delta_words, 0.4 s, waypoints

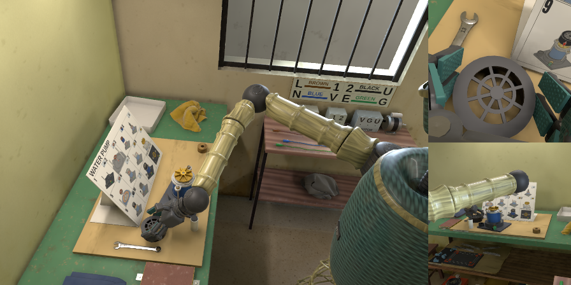R -184 1012 708, -72 69 3, 4 0 100, 92. Base. Camera 1065, 3 65 76, 100 -5 0

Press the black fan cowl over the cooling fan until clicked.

R right 0 close 11 B500500500
